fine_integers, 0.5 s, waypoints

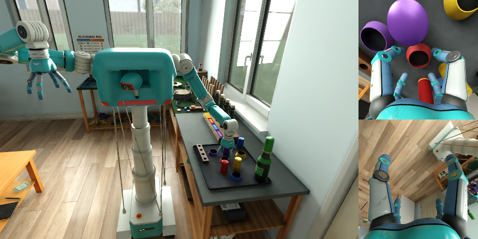R 367 -317 548, 0 0 -100, 0 100 0, 126, tips 0 -73 123, 72 0 123, 0 72 123, -72 0 123. L 225 529 55, -1 0 -100, -17 99 0, 70, tips 0 41 123, 42 0 123, 0 -42 123, -42 0 123. Base. Camera 1176 82 793, -89 14 -44, 14 99 2
36699,-31683,54805,1,-31402,2,12610,0,-7260,12320,7243,0,12326,0,7243,12326,-7243,0,12326,22472,52936,5548,2693,-31173,-12,7008,0,4147,12349,4177,0,12300,0,-4202,12319,-4194,0,12308,0,0,0

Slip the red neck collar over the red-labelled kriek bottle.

36686,-31677,54799,4,-31402,1,12610,0,-7253,12323,7235,0,12329,0,7235,12329,-7235,0,12329,22547,53003,3522,2671,-31187,-22,6410,0,3803,12351,3847,0,12301,0,-3852,12320,-3849,0,12310,-7,3,0
